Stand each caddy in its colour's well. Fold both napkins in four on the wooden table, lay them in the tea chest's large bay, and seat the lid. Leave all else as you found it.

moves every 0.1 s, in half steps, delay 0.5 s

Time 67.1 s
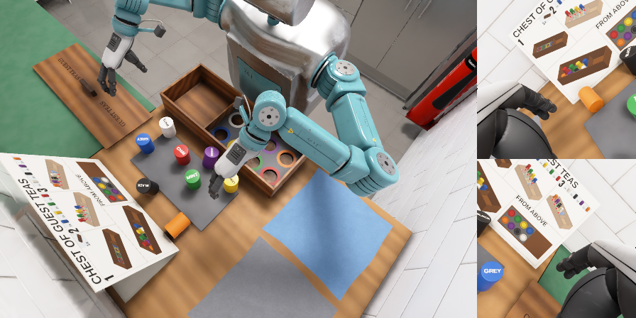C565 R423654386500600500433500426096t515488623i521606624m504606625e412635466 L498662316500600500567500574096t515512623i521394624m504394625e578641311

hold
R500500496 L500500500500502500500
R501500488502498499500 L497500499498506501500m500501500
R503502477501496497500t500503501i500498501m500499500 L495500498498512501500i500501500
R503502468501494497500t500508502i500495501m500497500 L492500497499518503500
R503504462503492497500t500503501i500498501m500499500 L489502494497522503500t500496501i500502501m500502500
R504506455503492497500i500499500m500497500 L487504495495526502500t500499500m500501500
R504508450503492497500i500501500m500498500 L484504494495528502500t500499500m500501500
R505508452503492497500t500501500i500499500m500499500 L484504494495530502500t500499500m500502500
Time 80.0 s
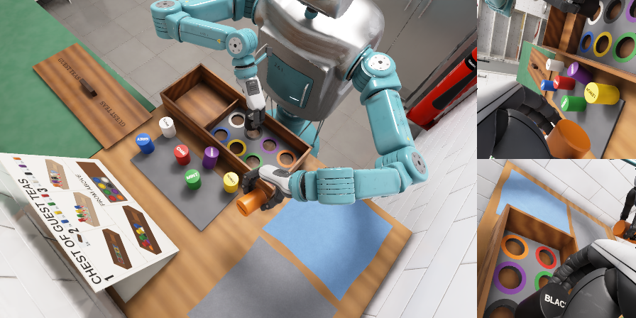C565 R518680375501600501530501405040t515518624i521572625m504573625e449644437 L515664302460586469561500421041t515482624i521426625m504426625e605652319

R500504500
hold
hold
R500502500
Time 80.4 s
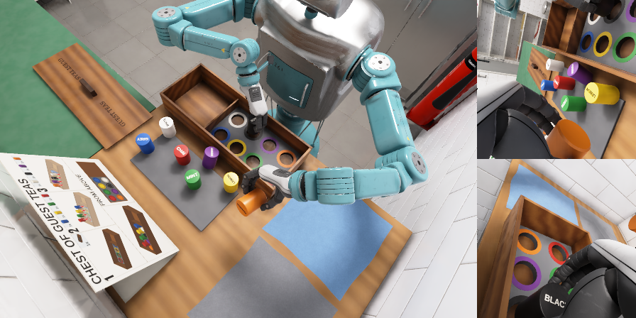C565 R519688376501600501530501405040t515518624i521572625m504573625e449649436 L515664302460586469561500421041t515482624i521426625m504426625e605652319

R500506500
R501508502
R501508502
R501508502
R500510500
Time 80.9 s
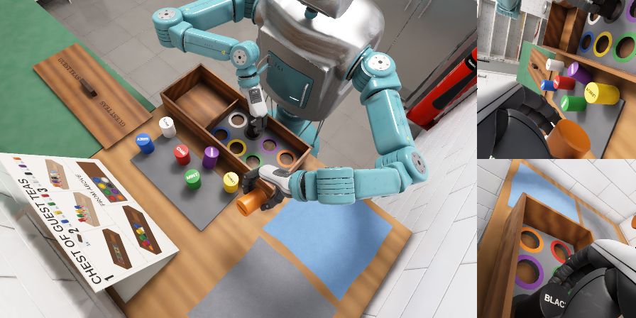C565 R519689376501600501530501405040t515518624i521572625m504573625e449650437 L515664302460586469561500421041t515482624i521426625m504426625e605652319

R500510500
R500508500
R500508500
R500508500
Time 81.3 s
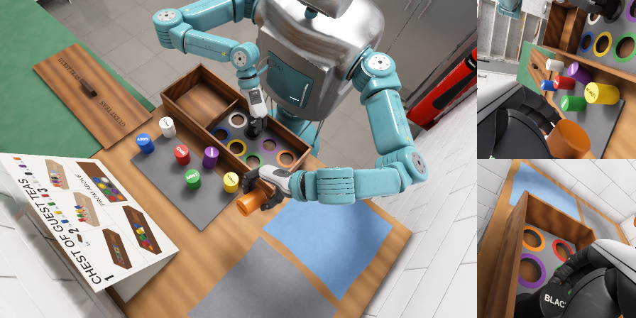C565 R519690377501600501530501405040t515518624i521572625m504573625e449651437 L515664302460586469561500421041t515482624i521426625m504426625e605652319

R500508500
R500508500
R500510500
R500510500
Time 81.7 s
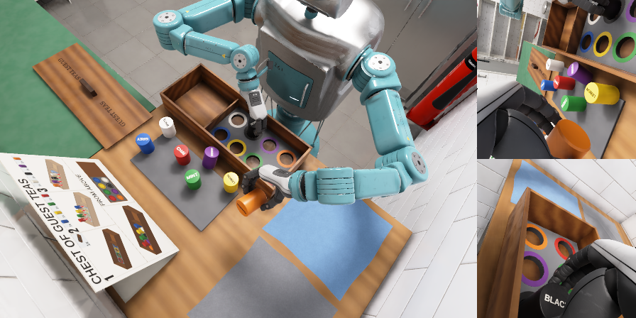C565 R520693377501600501530501405040t515518624i521572625m504573625e449652437 L515664302460586469561500421041t515482624i521426625m504426625e605652319

R500508500
R500508500
R500508500
R500500500
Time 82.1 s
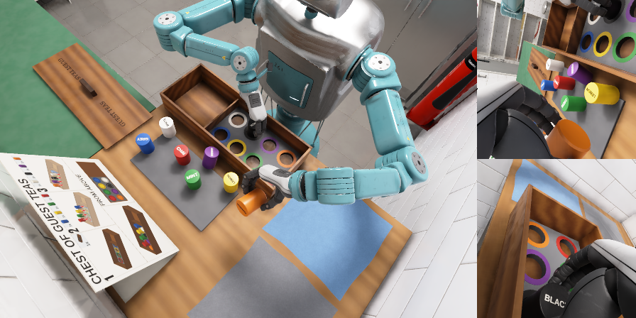C565 R519694377501600501530501405040t515518624i521572625m504573625e449653437 L515664302460586469561500421041t515482624i521426625m504426625e605652319

hold
R500500500
hold
hold
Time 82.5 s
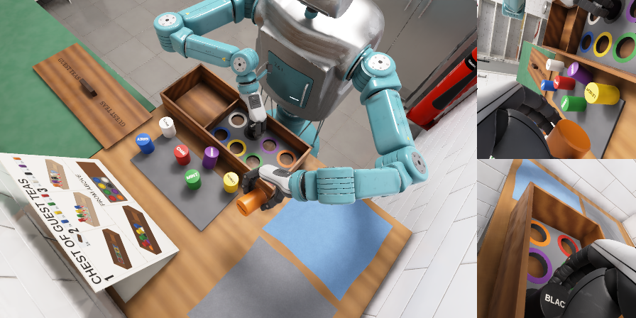C565 R519695376501600501530500405040t515518624i521572625m504573625e449654437 L515663303460586469561500421041t515482624i521426625m504426625e605652319

hold
Rt500512498i499492498m501495499
Rt500504500i500497500m500498500
Rt500499500i500501500m500501500
Rt500499500i500502500
Rt500499500i500502500m500502500
Rt500498500i500502500m500503500
Rt500495500i500507500m500506500
Rt500496500
Rt500498500m500504500
hold
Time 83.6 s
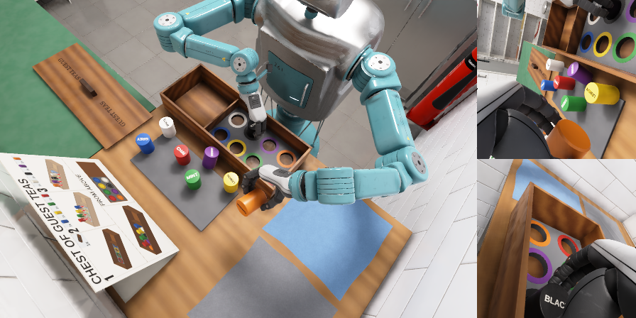C565 R519695376501600501530501405044t515515624i521574625m504575625e449654437 L515664302460586469561500421041t515482624i521426625m504426625e605652319

Rt500501500
hold
hold
R500488500 L492498508
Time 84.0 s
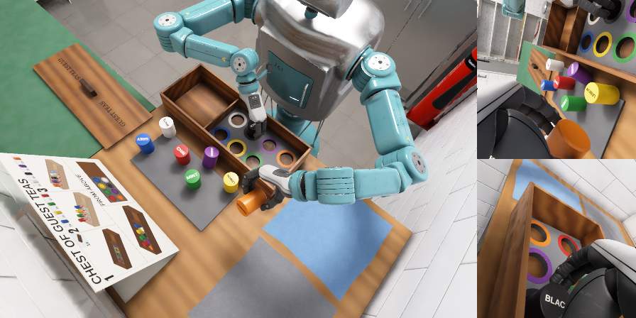C565 R519695376501600501530501405054t515512624i521581625m504581625e449654437 L515664302460586469561500421041t515482624i521426625m504426625e605652319

R500474500 L486496517
R498458501 L479494527
R496446502t500499500i500501500m500501500 L475492533
R484434507500502500500 L477492536499502503500
R470428511498504501500t500498500i500502500m500502500 L479494536495506504500
R458430514498506501500i500502500 L482494534491510508500
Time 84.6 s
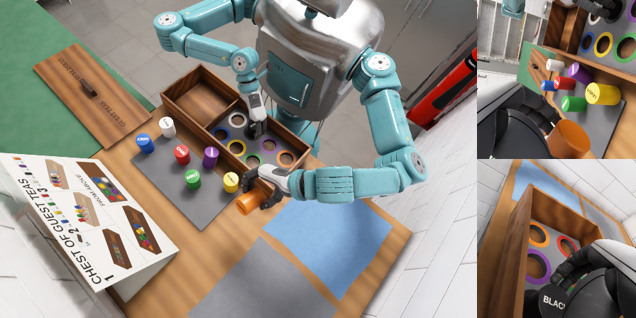C565 R519693376501600501530501405054t515512624i521581625m504581625e449652437 L514663304460586469561500421041t515482624i521426625m504426625e604652319

R451436513500506500500t500498500i500502500m500502500 L485496531488514512500
R442440512502506495500 L491496528487516515500
R435442511501506488500t500498500i500502500m500502500 L492498527486518517500
R427446513501506482500e478498564 L491498528484520518500
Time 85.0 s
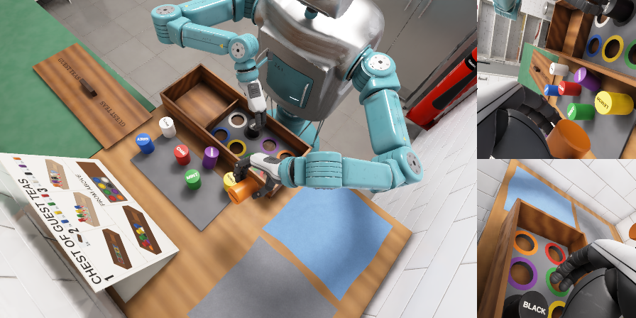C565 R516679378501600500529500404055t515512624i521582625m504582625e447645439 L509662311458585469560500420041t515482624i521426625m504426625e602652319

R419450509501506478500t500498500i500502500e481502565 L489498529483520516500
R417454504503506472500m500501500 L488498532485518515500
R420458498502506471500m500501500 L485500535487516515500
R429462488502506471500i500501500 L481498537488514512500
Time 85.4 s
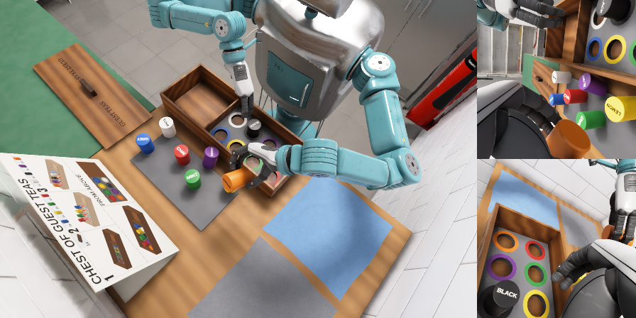C565 R504666380505600500525499403059t515510624i521584625m504584625e443641449 L506661318446577466551497414041t515482624i521426625m504426625e603654319

R438468479505506472500t500499500m500501500 L476498541490512511500e489502500
R449472468506508473500 L474498546491512510500
R455476458504508474500t500499500i500501500m500501500 L472498550491512510500
R461480452504508474500 L468500551491512508500
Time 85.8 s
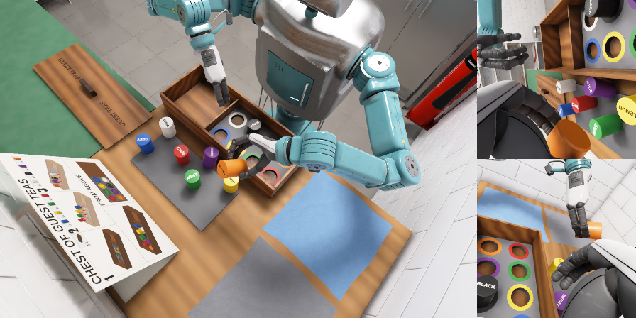C565 R488656382524597501520496402062t515508624i521586625m504586625e440643461 L503660324433566466539492408041t515482624i521426625m504426625e604657319

R461482447506508473500 L465500555491510508500i498511498m501506498
R465484441506508473500 L464498557491510510500
R470486437505508472500t500499500 L464498557493510510500
R476490441505506476500 L467500554494508507500
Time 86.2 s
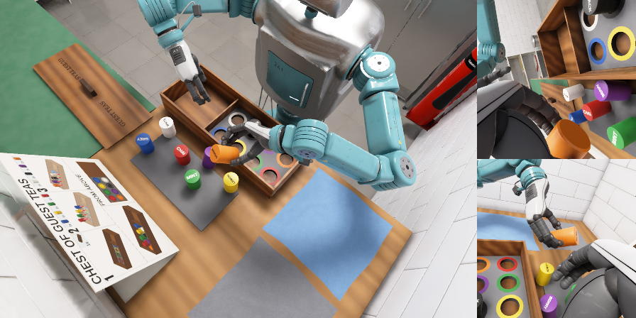C565 R477649375543590502514496401064t515508624i521586625m504586625e440644459 L497659334425558468532488406041t515482624i521426625m504426625e601658319

R481494447505506481500 L472500545495506504500
R489496459502504486500 L480498533497504503500
R493500470502504490500 L486498524497502503500e486492502
R497500484502502495500 L492500512
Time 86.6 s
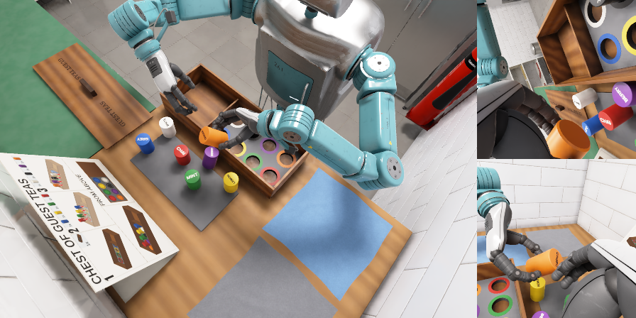C565 R470645363561579503508498400065t515507625i521587625m504587625e444644447 L489659346419551470525484405041t515482624i520426625m505426625e593659320

hold
hold
hold
R504508498501500497500
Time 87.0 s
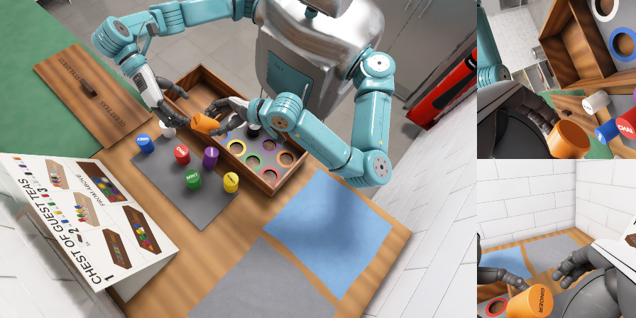C565 R467644354570571504505500400065t515507625i521587625m504587625e448643438 L484659354417548471523482404041t515482624i520426625m505426625e587659321

R509514496504500494500i500499500
R515522494506498493500t500501500
R519526494504498494500t500502500i500498500m500498500
R524528496t501504500i500497500
R524526500t500501500i500498500e490516513
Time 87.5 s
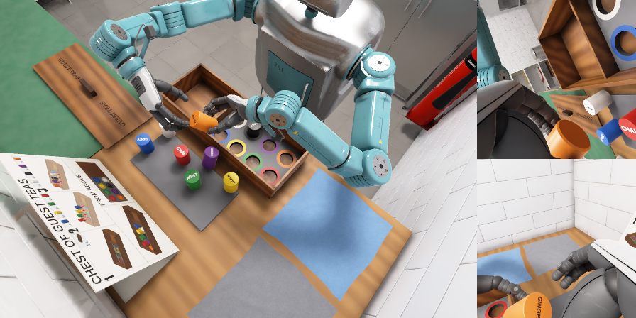C565 R468644353571570504505500400065t515507625i521587625m504587625e449643437 L484659354417548471523482404041t515482624i520426625m505426625e587659321

R521518502502500499500t500503500i500497500m500499500
R514512502t500500499i500501500
Rt501500500i500501500
Rt500499500i500501500
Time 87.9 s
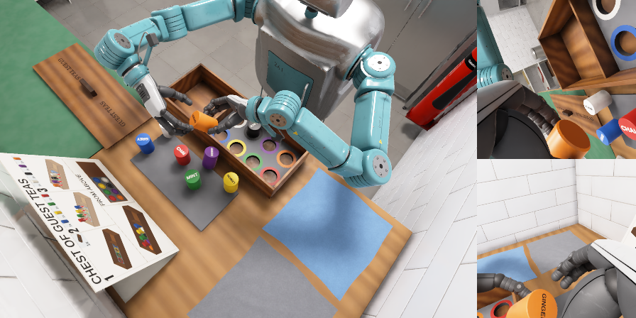C565 R471649352574567507506503400063t515508625i521586625m504586625e449647437 L484659354417548471523482404041t515482624i520426625m505426625e587659321

Lt500484497i501511498m500505499
R500500500
Rt500503500i500497500m500497500
Rt500509500i500491500m500492500
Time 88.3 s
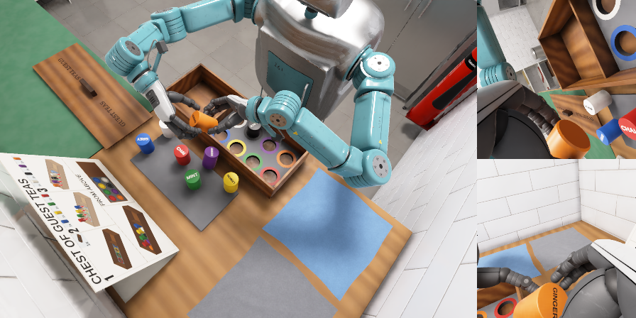C565 R475652352574567507506504400059t515510624i521584625m504585625e448649438 L484659354417548471523482404041t516482624i520426625m505426625e587659321

Rt500512500i500488500m500488500
Rt500511500i500488500m500488500
Rt500501500i500499500m501500500
Rt500505499i500499499m500502499
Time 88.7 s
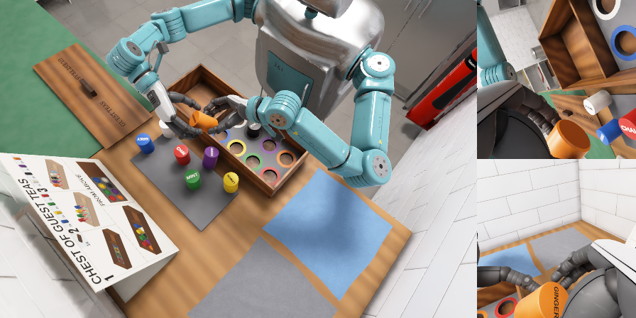C565 R475652353574567507506504400060t515509624i521584625m504585625e448649438 L484659354417548471523482404041t515482624i521426625m505426625e587659321

Rt501512498i499496499m500500499
Rt501515498i499492499m500497499
Rt501513498
R500500500t501515497i500489498m500493499
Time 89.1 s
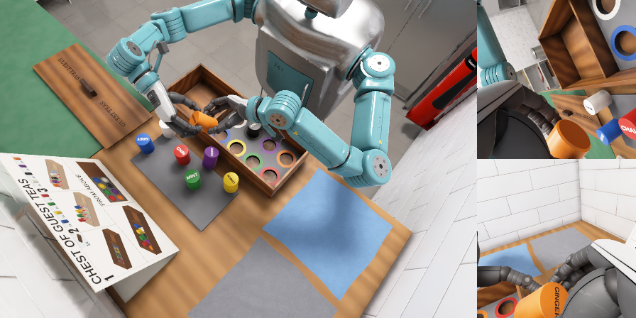C565 R475652353574567507506504400042t515517625i521574626m504574626e448649438 L484659354417548471523482404041t515482624i521426625m505426625e587659321

Ri500488498
Rt501516497
hold
hold
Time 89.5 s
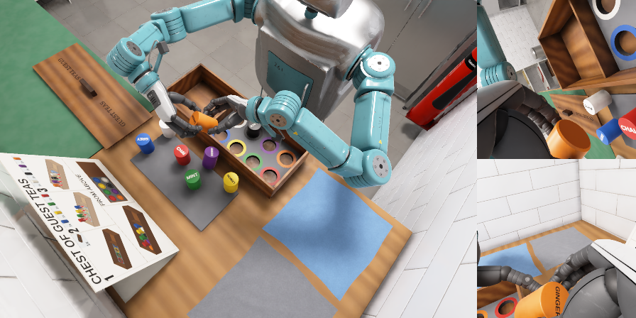C565 R475652353574567507506504400040t515519624i521574625m504575625e448649438 L484659354417548471523482404041t515482624i521427625m505426625e587659321

Lt500492499i500505499m500503499
Lt500501500i500501500m500501500
Li500499500m500499500
Lt500501500i500498500m500498500
Lt500501500i500498500m500497500
Lt500502500i500497500m500497500
Lt500508500i500492500m500492500
Lt500508500i500490500m499491500
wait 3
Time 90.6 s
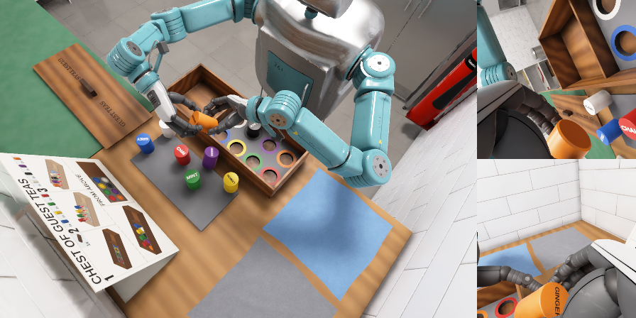C565 R475652353574567507506504400040t515519624i521573625m504574625e448649438 L484659354417548471523482404046t515484624i521424625m505423625e587659321

hold
hold
hold
L511494506m500499500
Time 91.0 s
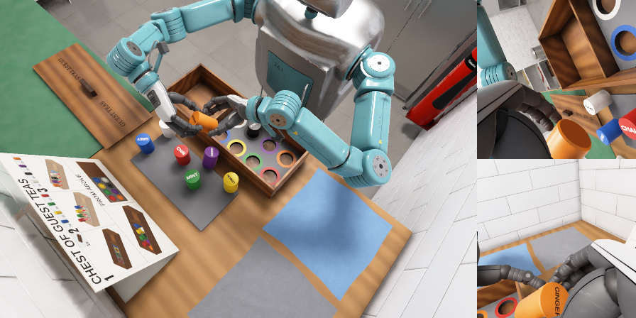C565 R475652353574567507506504400040t515519624i521573625m504574625e448649438 L484659354417548471523482404063t515492624i521414625m504414625e587659321

L525484511t500501500i500499500
L540474517m500499500
L548472520
R498498501 L546478510
L539486494502500499500
L532494477505496496500
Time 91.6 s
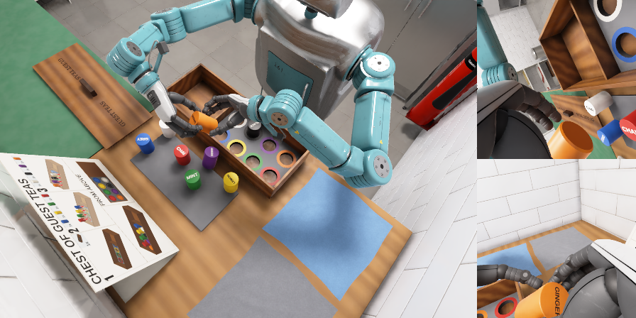C565 R475652353574567507506504400040t515519624i521573625m504574625e448649438 L486657355417547471523482404064t515493624i521414625m504414625e588658321

L526498469508492494500
L521498463512486493500
R498500501 L521500458514482492500
L519500454517480488500
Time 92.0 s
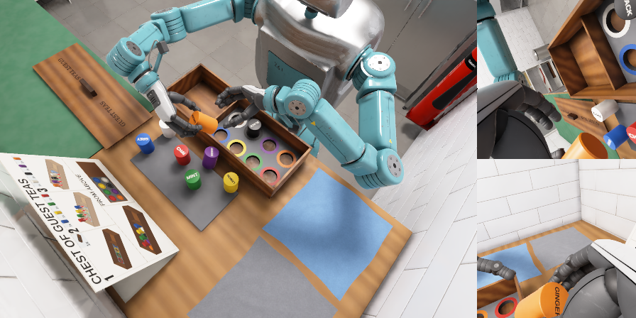C565 R475652353574567507506504400040t515519624i521573625m504574625e448649438 L496652357417548471523482404065t515493624i521413625m504413625e595656319

L517500453519478487500
L514500452520474487500
R498498501 L512500453520472487500
L510500454522474486500
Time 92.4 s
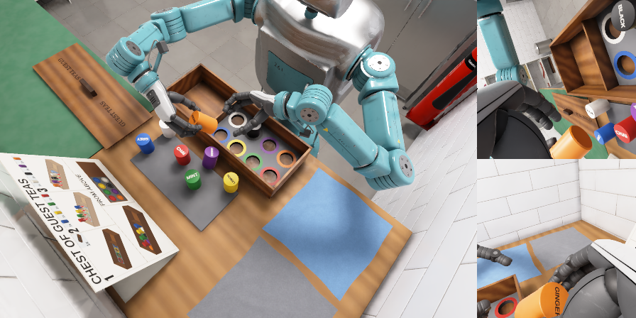C565 R475652353574567507506504400040t515519624i521573625m504574625e448649438 L501652349422554468531488406065t515493624i521413625m504413625e601655319

L510500452521474484500
L508500455520474487500e504482500
L506500458520474487500
R498500501 L505502463519476487500
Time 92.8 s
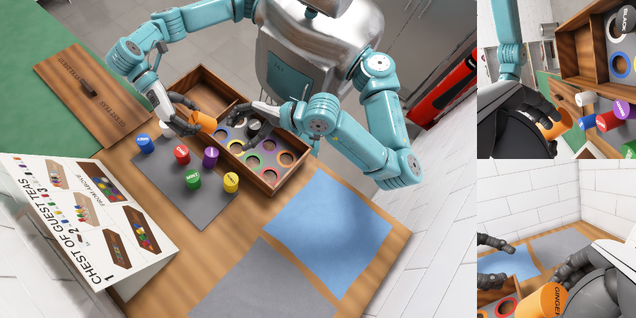C565 R474652353574567507506504400040t515519624i521573625m504574625e448649438 L505653339435566464547498412065t515493624i521413625m504413625e604654319

L503504466517478488500
L501504467517478488500
R500498500 L501504467517478488500
L502504469516480491500
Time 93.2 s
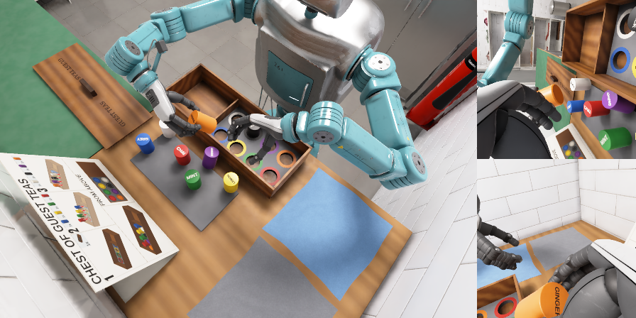C565 R474652353574567507506504400040t515519624i521573625m504574625e448649438 L507653330449578464563506423065t515493624i521413625m504413625e605651319

L502506469516480491500
R498500501 L502506469517480488500
L500508470517480488500
Rt503516497 L498510470517480488500
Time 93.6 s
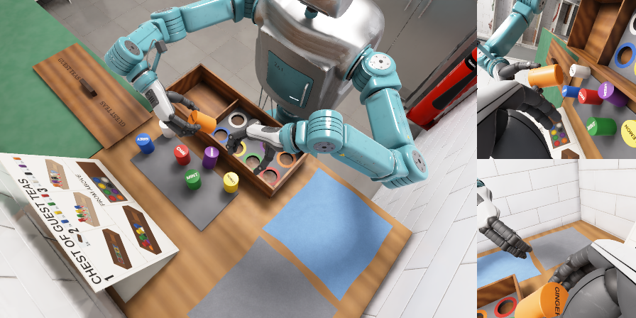C565 R474652353574567507506504400040t515519624i521573625m504574625e448649438 L508655322462587468576509435065t515493624i521413625m504413625e603649319

R500498500 L499510468517478488500
L498510470516478491500
R498498501 L496510471516480491500
L496512471517480488500
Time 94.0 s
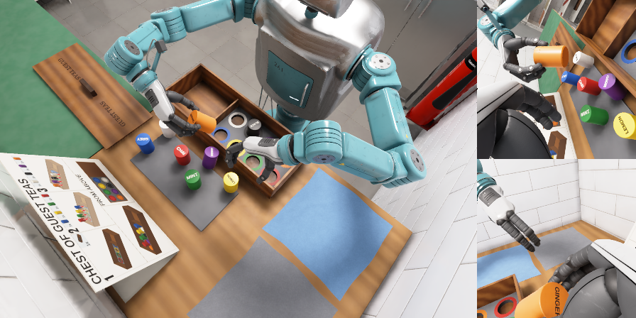C565 R474652353574567507506504400040t515519624i521573625m504574625e448648438 L509656316474593474585509448065t515493624i521413625m504413625e601648319

L494514472517480488500
L493514475515480489500
Rt500516497 L492512477515480489500
R498500501 L493512479514482492500
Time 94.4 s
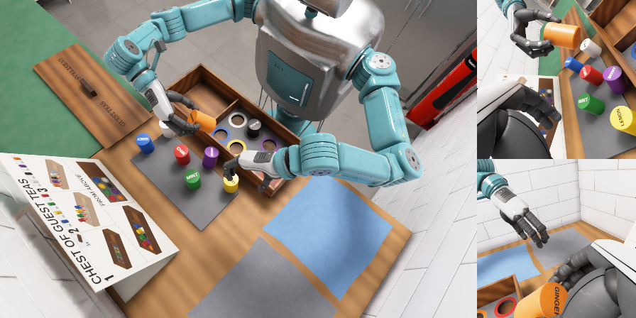C565 R474652353574567507506504400040t516519624i521573625m504574625e448648438 L509659310485597483593508463065t515493624i521413625m504413625e598647319

L493510484512486493500
L494508487508490494500
R499498498 L496506491505492496500
hold
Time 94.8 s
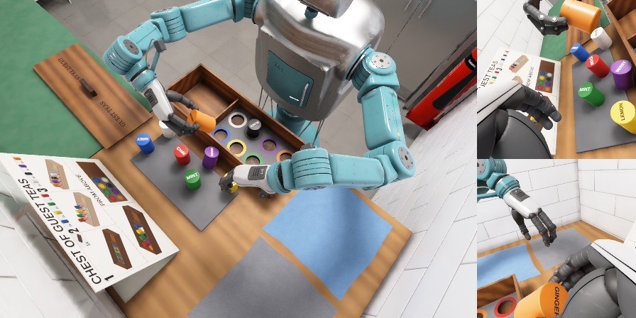C565 R474652353574567507506504400040t516519624i521573625m504574625e448648438 L508662305495600493597503478065t515493624i521413625m504413625e593646319

hold
hold
R509504500500502504500
R520508500500502509500
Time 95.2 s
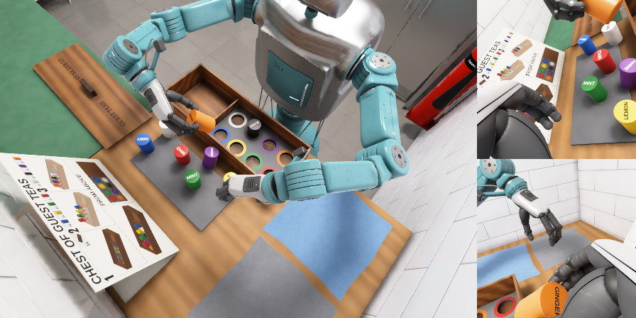C565 R473652353574567507506504400040t515519624i521573625m504574625e448648438 L507663302500600500599500486065t515493624i521413625m504413625e590645320

R532512499500504515500
R543514499501506522500
R552516499502508525500
R560520498503508527500
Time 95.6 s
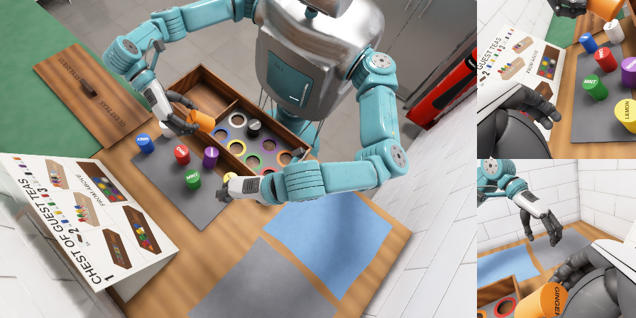C565 R474652353574567507506504400040t515519624i521573625m504574625e448648439 L507664302500600500599500487065t515493624i521413625m504413625e590645320

R565520498501508528500
R566520497501508528500
R569520498502506525500
R569522498502506525500e516466478
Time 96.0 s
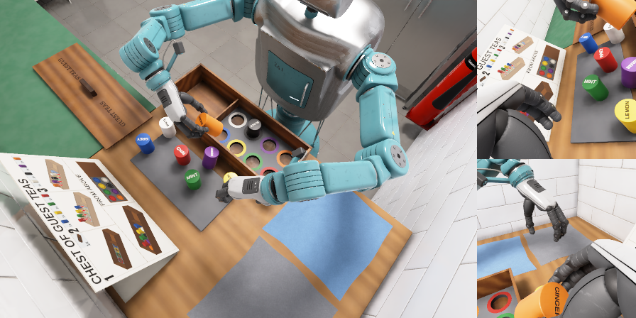C565 R482655353563577505501505400040t515519624i521573625m504574625e447647440 L507664302500600500599500487065t515493624i521413625m504413625e590645320

R572520499502506525500
R572518499502508525500
R579518500502508525500
R583516501501508526500
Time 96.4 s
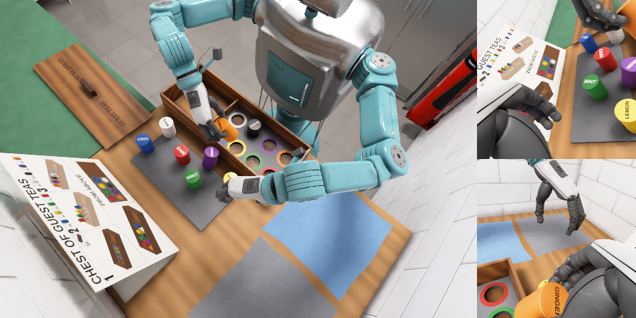C565 R496660352547588503494506400040t515519624i521573625m504574625e448642438 L507664302500600500599500487065t515493624i521413625m504413625e590645320

R588516501501508526500
R589514503502506525500
R587516503502506523500
R581518501501506522500e581454456
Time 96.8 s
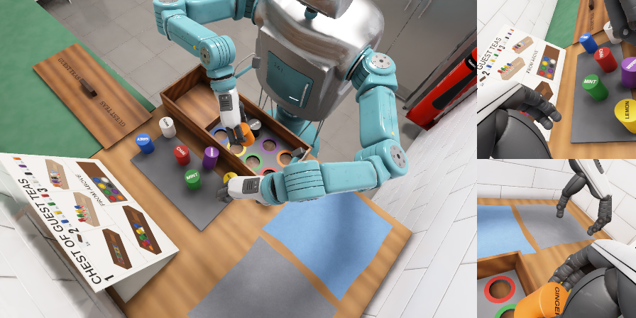C565 R511665352529596502488506401040t515519624i521573625m504574625e454634431 L507663302500600500599500487065t515493624i521413625m504413625e589646320

R572522499500504515500e576452469 Le504494500
R560528498501502508500e563472474
R547540497e542504475
R538554496e527534473 Le497502499
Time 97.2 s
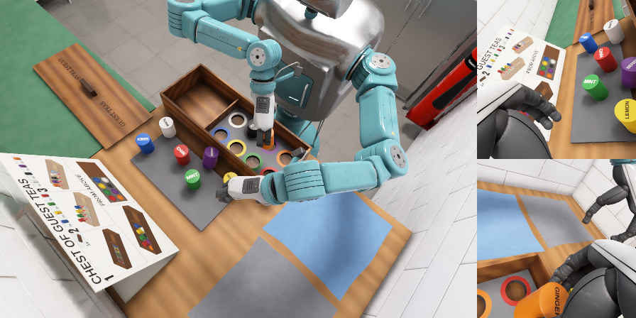C565 R529668352511599502482504402040t515519624i521573625m504574625e469626419 L507664302500600500599500487065t515493624i521413625m504413625e589646320

R526558495e516542476
R520552496
R513544499
R508532499e502528490
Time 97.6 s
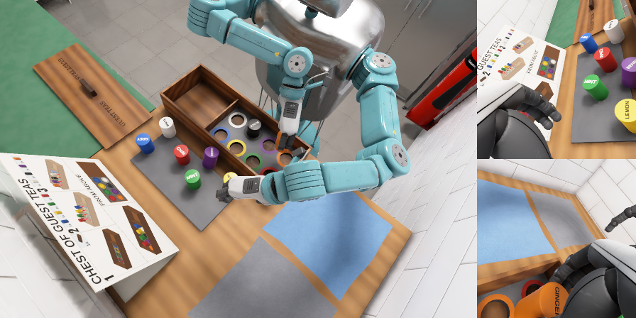C565 R542675352503600503479503402040t515519624i521573625m504574625e482621413 L507663302500600500599500487065t515493624i521413625m504413625e590645320

R504516498
hold
hold
hold
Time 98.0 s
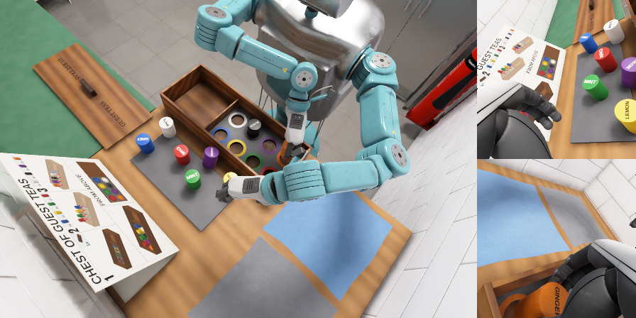C565 R546686351504600503479503402040t515519624i521573625m504574625e485628409 L507663302500600500599500487065t515493624i521413625m504413625e590645320

hold
R497504499
R497508499
R499510498e499510498
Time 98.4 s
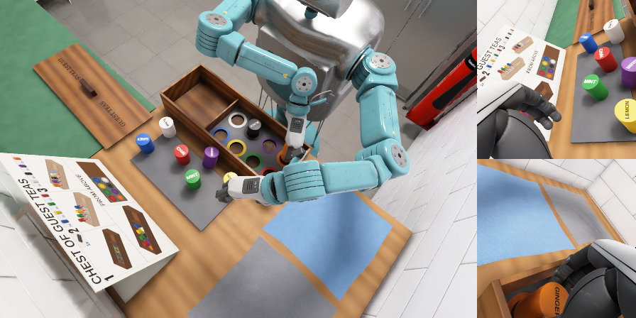C565 R547688351504600503479503402040t515519624i521573625m504574625e485631408 L507663302500600500599500487065t515493624i521413625m504413625e590645320

R499508498e498518496
R500508500m501494498e498526495
R500510500e498520496
R500510500e501512497
R500508500e501508497
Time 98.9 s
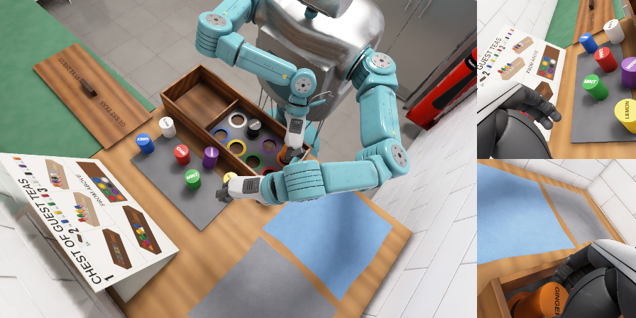C565 R546689350504600503479503402040t515519624i521573625m504574625e485632408 L507664302500600500599500487065t515493624i521413625m504413625e590645320

R500510500
R500510500
R500508500
R501508502
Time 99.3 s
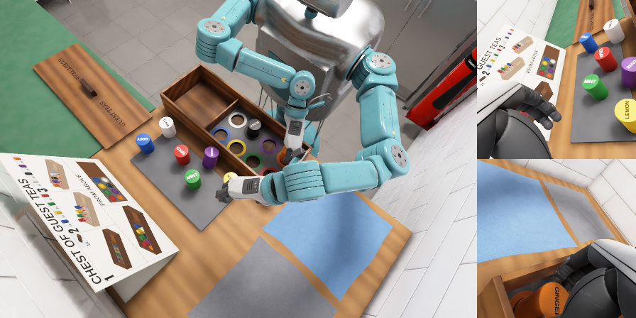C565 R546691350504600503479503402040t515519624i521573625m504574625e484636407 L507663302500600500599500487065t515493624i521413625m504413625e590645320

R500508500
R500510500e499518498
R500510500e498528496
R498508501e499522498
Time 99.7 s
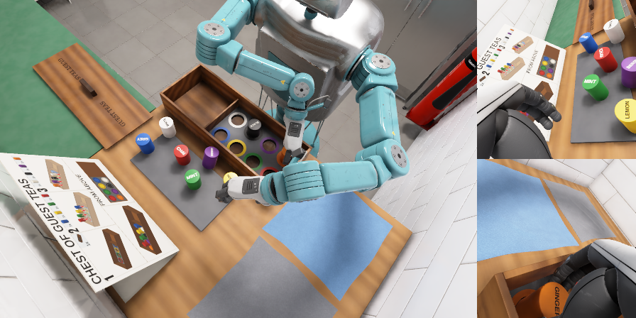C565 R546693350504600503479503402040t515519624i521573625m504574625e484637407 L507663302500600500599500487065t515493624i521413625m504413625e590645320

R500500500
R500500500
hold
hold
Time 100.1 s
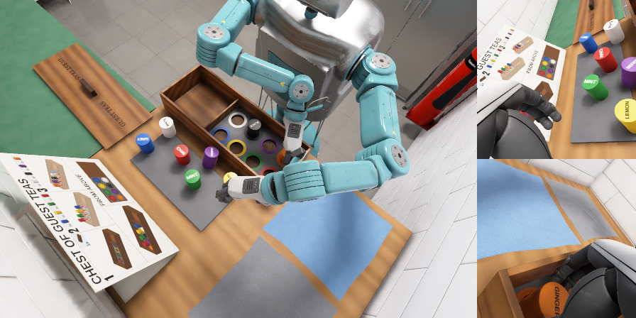C565 R547695350504600503479503402040t515519624i521573625m504574625e484640406 L507663302500600500599500487065t515493624i521413625m504413625e590645320

hold
hold
Rt501516497i499490498m500495499
R498500501t500507499i499495499m500498499
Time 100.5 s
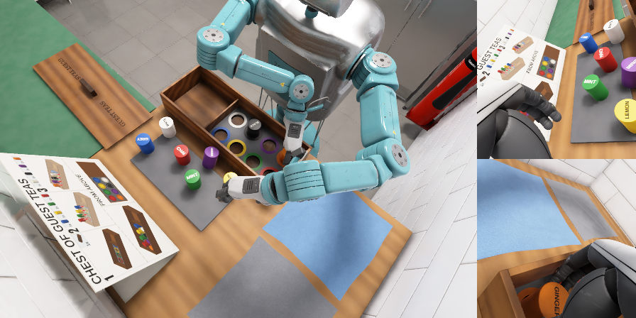C565 R547695350504600503479503402040t515518624i521573625m504574625e484641406 L507664302500600500599500487065t515493624i521413625m504413625e590645320

Rt500499500i501500500m501500500
Ri500501500m500501500
Rt500499500i500502500m500502500
Rt500499500i500502500m500503500
Rt500497500i500503500m500503500
Rt500497500i500503500
Rt500498500i500504500
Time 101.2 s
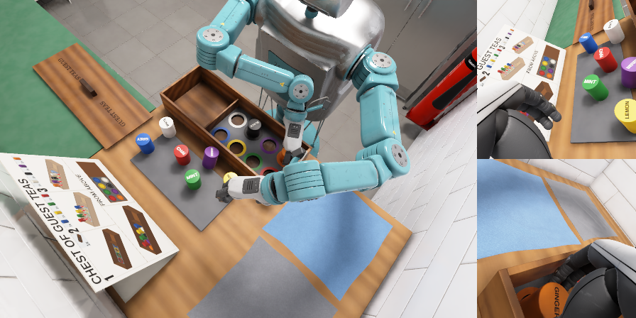C565 R547695350504600503479503402043t515516624i522574626m505575625e484641406 L507664302500600500599500487065t515493624i521413625m504413625e590645320

hold
Rt500501500i500501500m500501500
hold
hold
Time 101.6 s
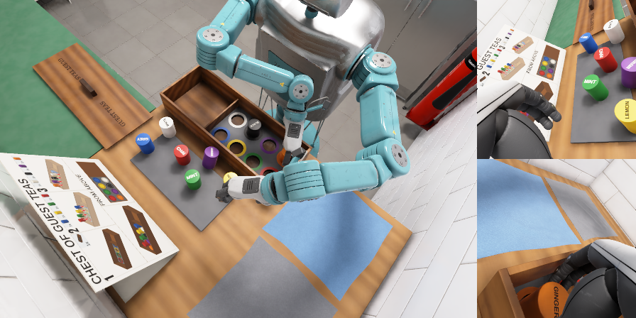C565 R546695350504600503479503402048t515514624i522577626m505578625e484641406 L507664302500600500599500487065t515493624i521413625m504413625e590645320

R500488500 L499502503
R500474500e503478501 L499502507
R498460501 L498504510
R494448501t500499500i499501500m499501501 L498506514
R476440506497494503500e481460517 L496508517
R459438511496486506500t500498500i500502500m500502500e464446531 L495510519
